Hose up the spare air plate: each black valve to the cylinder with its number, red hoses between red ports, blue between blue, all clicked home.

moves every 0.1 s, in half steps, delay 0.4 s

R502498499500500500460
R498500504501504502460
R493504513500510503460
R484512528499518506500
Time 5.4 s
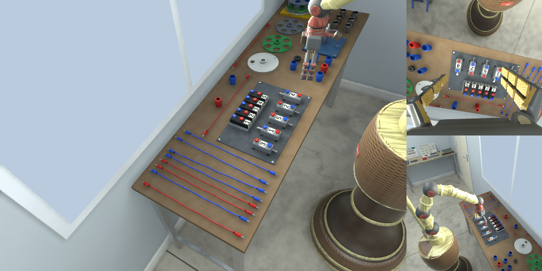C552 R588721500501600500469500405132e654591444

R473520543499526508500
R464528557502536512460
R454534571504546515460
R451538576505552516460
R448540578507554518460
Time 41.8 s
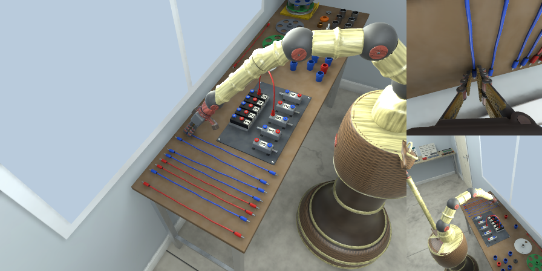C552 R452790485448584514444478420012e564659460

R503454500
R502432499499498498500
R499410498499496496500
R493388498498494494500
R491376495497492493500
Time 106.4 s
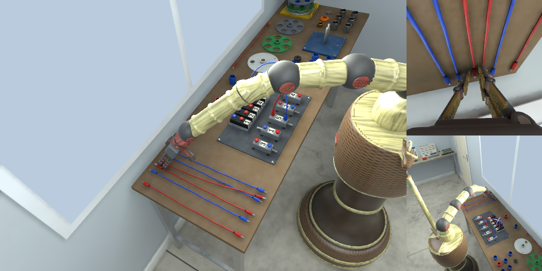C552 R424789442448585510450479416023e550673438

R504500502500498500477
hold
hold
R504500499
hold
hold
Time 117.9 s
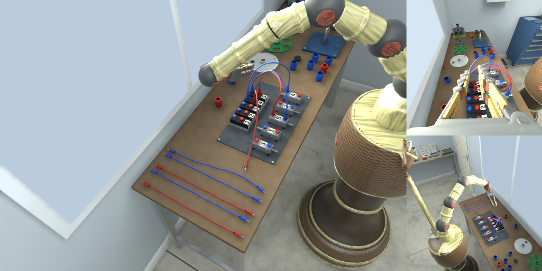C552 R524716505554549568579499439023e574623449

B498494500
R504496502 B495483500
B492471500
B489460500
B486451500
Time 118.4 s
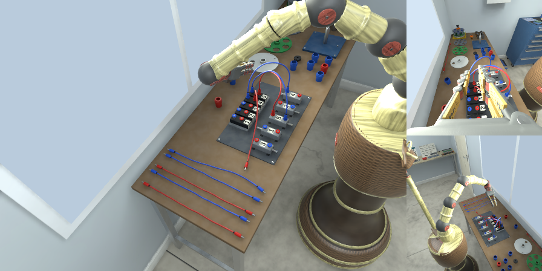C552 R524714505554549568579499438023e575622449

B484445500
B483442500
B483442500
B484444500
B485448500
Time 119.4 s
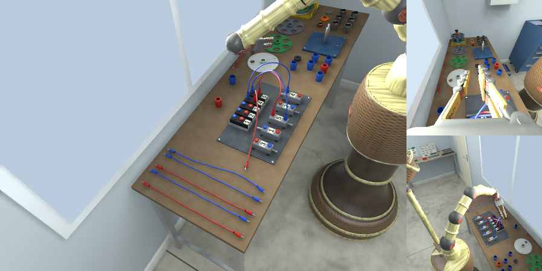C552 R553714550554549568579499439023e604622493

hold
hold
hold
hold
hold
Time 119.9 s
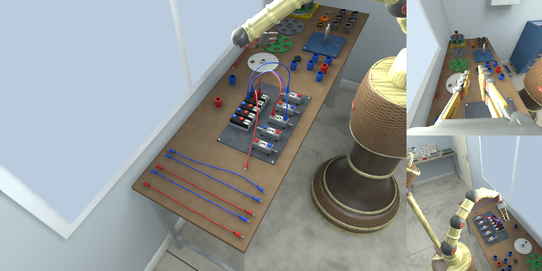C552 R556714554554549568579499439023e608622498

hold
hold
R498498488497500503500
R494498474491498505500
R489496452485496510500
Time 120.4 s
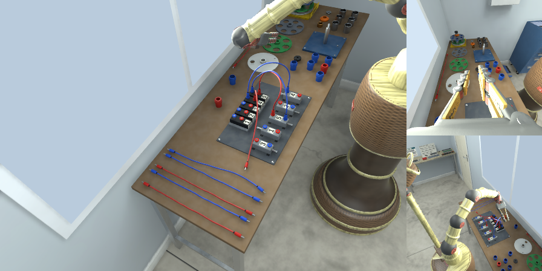C552 R557714555554549568579499439023e608622498

R483496434477496513500
R475496412470494517500
R468498397464494519500
R465498387461494519500
R464498385460494520500
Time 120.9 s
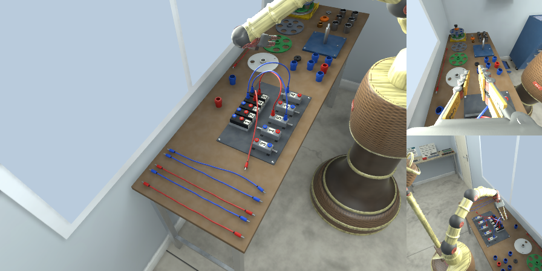C552 R554714547550557565580498440023e609620496

R464496385460494520500
R464494385458496518500
R464492385455496518500
R464494385455496518500
R465498387457496517500
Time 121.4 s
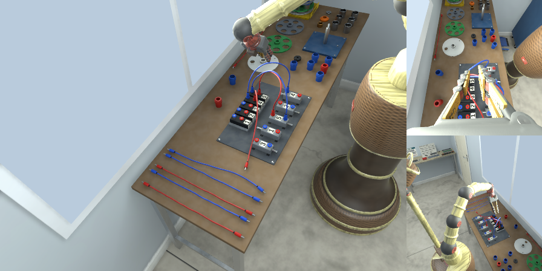C552 R544715518535582545584494446023e616613489

R465504387457496517500
R465518390459498516500
R466532394457498514500
R468550400459498513500
R470562409462500513500
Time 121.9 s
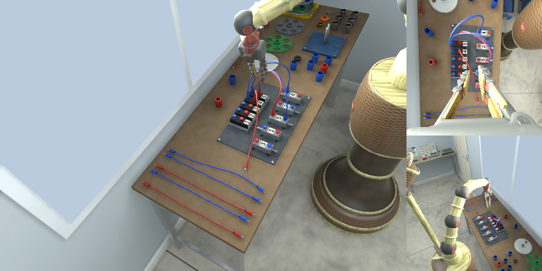C552 R533715485518598510588488454023e619609485

R473576416465500510500
R476586422469500510500
R476594426471500508500
R479596430471500508500
R479598432472500510500
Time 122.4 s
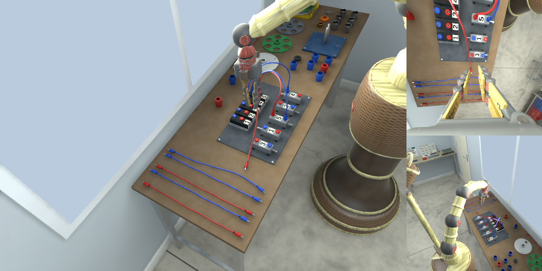C552 R524727461508598480590484459023e616613483

R481598435473500509500
R483592447478500508500
R488586463484502505500
R495566481490502503500
R502550496
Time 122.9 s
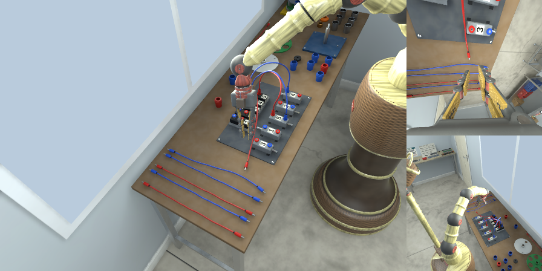C552 R517752441502590456591480464023e604628481

R504530502497500503500
R505520503
R503508503
hold
hold
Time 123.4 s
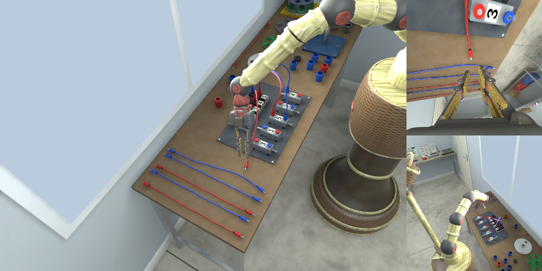C552 R515771434500585447592479466023e596644479

hold
R505506503
R508518504
R511538507500498500500
R512548508500496500500
R511548507
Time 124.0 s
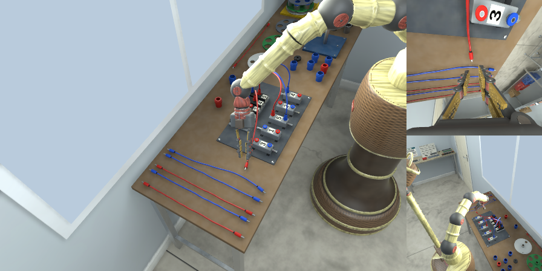C552 R515773434500585447592479466023e595645479

R507538505
R505530503
R504524502
R504516502
R503508500
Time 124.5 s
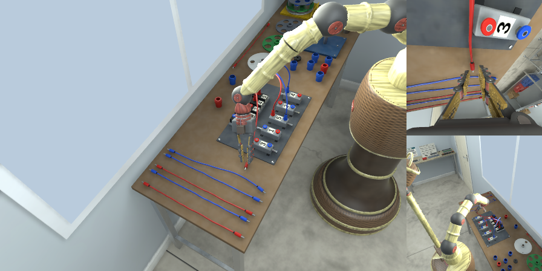C552 R517785435501585447592479468023e592653480

hold
hold
hold
hold
hold
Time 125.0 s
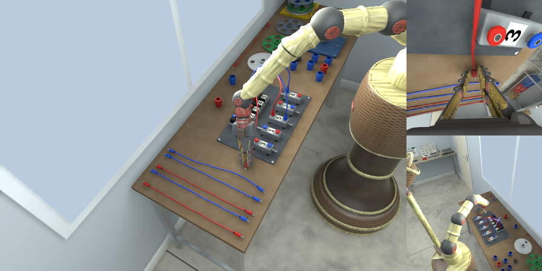C552 R517790436501585447592479468023e591656480

R504498499500498500500
R503498497500498500477
hold
hold
hold
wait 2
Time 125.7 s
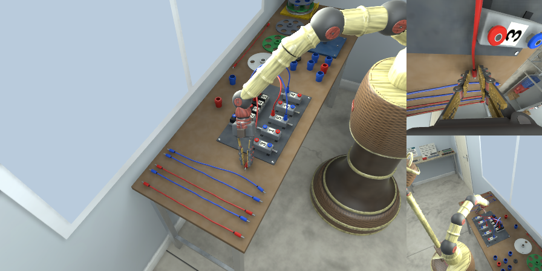C552 R516790435501585447593480468023e591656479

hold
hold
hold
hold
R503496500
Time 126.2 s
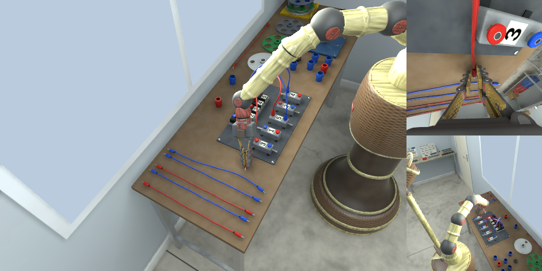C552 R517790435501585447593479469013e591656479

R503488500
R504478502
R505458503
R509440508
R519418518504494499500
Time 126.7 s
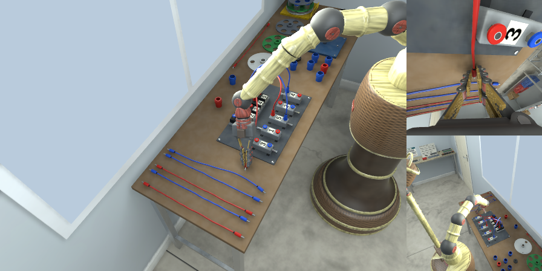C552 R517790435501585447593479468012e591656479

R532404530509490498500
R545392543512486498500
R556392553513484497500
R559390557514482499500
R559392557514482499500
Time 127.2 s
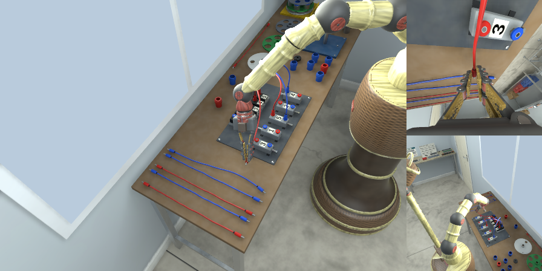C552 R518778437501585448593480469012e595647480

R559392557514482499500
R559392560516482497500
R564396564519480498500
R570404567523476500500
R578418574527472501500
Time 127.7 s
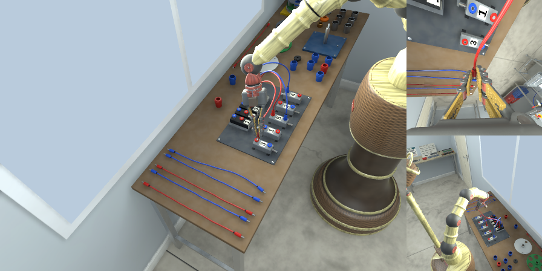C552 R532751449507591458596483480012e610622484

R584434579532468505500
R591460584539464507500
R594482588543460509500
R596506587546460512500
R593520587547460516500
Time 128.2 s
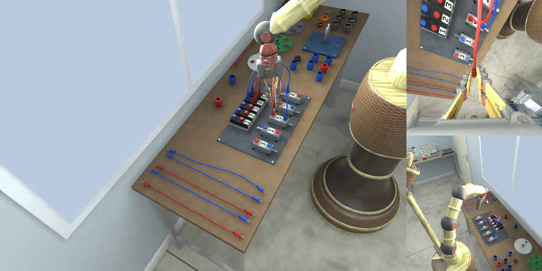C552 R549726466512596477599486496012e631603487

R592530585545460520500
R590532586543462522500
R588530583540464524500
R580530577536466525500
R571540566533472525500
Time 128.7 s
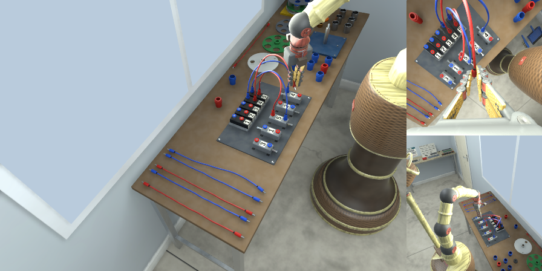C552 R573724488503599516596493526012e655592486

R560554555532476523500
R540574534529484523500
R522592518529490523500
R505596509526494523500
R495590509524498520500
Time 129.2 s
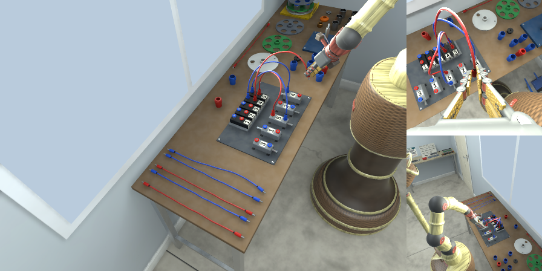C552 R596734509471584546584499555012e678594487

R490574516519500518500
R488560523518498516500
R488544523514498514500
R491532520512498511500e447556486
R491520515509500508500e450538486
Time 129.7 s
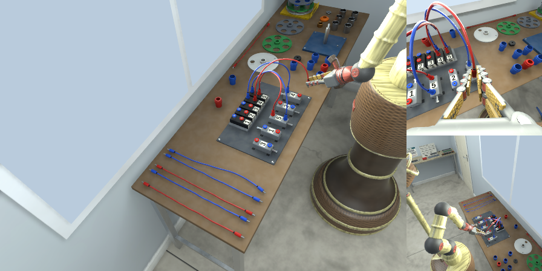C552 R599758514454563563580499560012e663618480

R493514511507500505500e461528490
R497506505
hold
hold
hold
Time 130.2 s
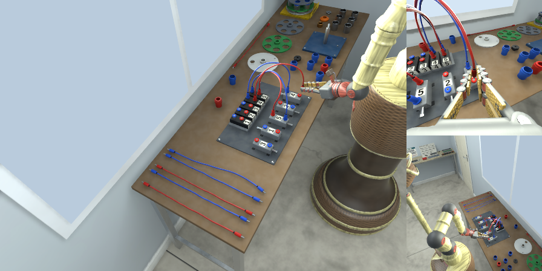C552 R596767519449552568580500560012e652630478

hold
hold
hold
hold
R503506500501500502500
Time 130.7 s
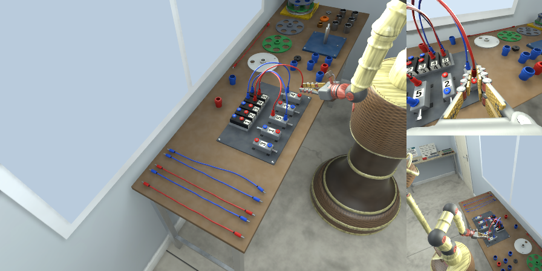C552 R595769519448550569580500560012e650631477

R502514499503500500500e472518487
R500516500e467518488
R497510503e475510495
R499508506e484510500
R501506507e488508502
R503510503e487512500
R503510500
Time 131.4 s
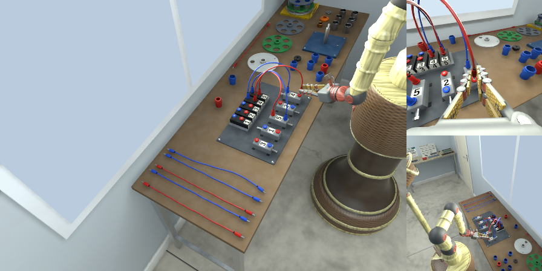C552 R595771519448549570580499560012e646634475

R503514500499500498500
R504514502497498497500
R508520504495498494500
R511528504492500493500
R511530504492500491500
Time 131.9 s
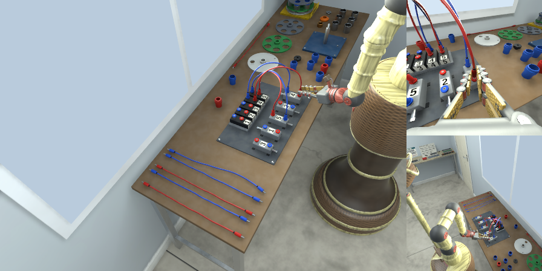C552 R594774520448549570580499560012e643637475

R512528506
R512530506492500491500
R512526506
R507512505495500494500
R503496503499500498500
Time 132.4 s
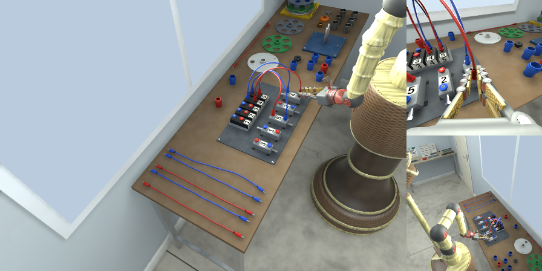C552 R594776520448550569580499560012e642638475

R501492502500500500500
hold
hold
R501496502501500502511
R501498502
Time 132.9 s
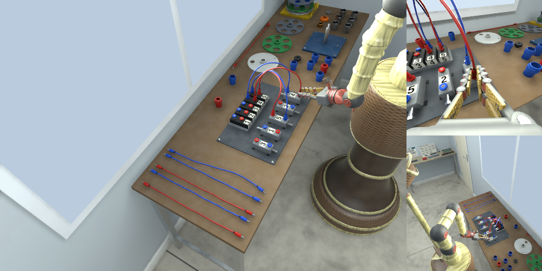C552 R595776520448550569579499561012e642638475

hold
hold
hold
R504498499
R509490492
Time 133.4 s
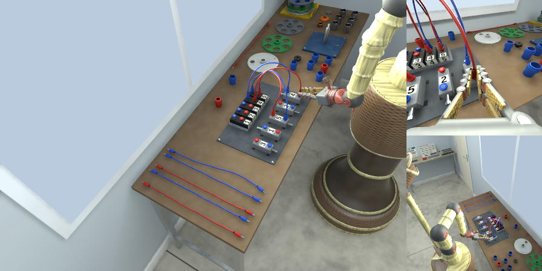C552 R594776520448550569580499561012e642638475

R514480486
R524470476
R532464469500502500500
R545456482495510497500
R552452507489518493513
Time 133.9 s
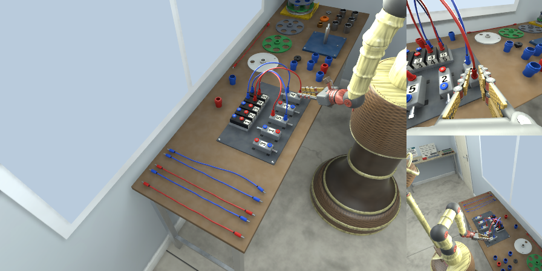C552 R595775519448550569580499561023e643638474

R547464555483528488500
R537482596477536485500
R526490615476540486500
R521490615477538488500
R516490608476538489500
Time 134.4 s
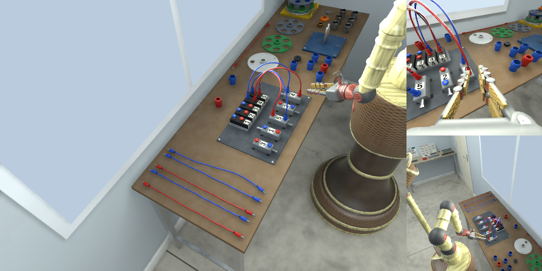C552 R605765515455555571584499554023e651626472

R509490603474542490500
R497490598471542493500
R486492594471542495500
R478492587472542497500
R470492581472542497500
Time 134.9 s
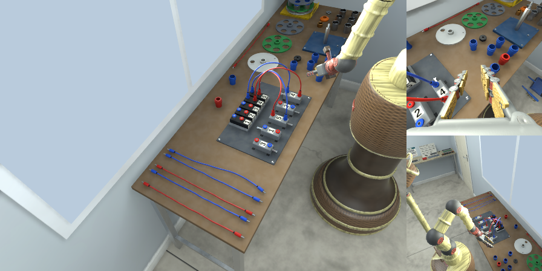C552 R611763543487574565597497523036e654614492

R462492574470542501500
R457494568470542504500
R452492565469544507500
R448492566469546510500
R446492567470546514500
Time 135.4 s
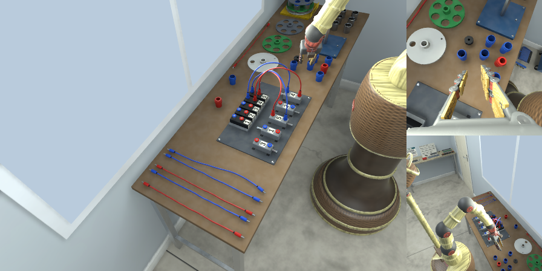C552 R605762566511590543599494486036e643607513

R446494567470546517500
R443494564471548518500
R441496561472548520500
R432498553475548523500
R426500545476548527500
